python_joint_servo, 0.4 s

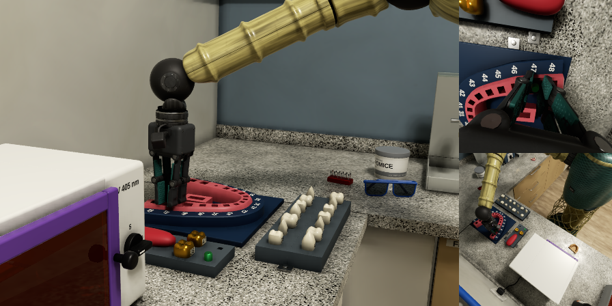R joints 113 17 47 78 -56 -62 -59, 877 -55 61, 0 2 -100, 97 23 1, 19. Torso joints 666. Base. Camera 117 578 380, 67 -71 -23, -72 -69 2
arm.servo_j([1.979, 0.292, 0.822, 1.365, -0.984, -1.086, -1.026])
arm.gripper.move(0.019)
torso.move(0.666)
base.move(0.000, 0.000, 0.000)

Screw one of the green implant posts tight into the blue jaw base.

arm.servo_j([1.907, 0.339, 0.951, 1.352, -1.098, -1.175, -1.856])
torso.move(0.667)
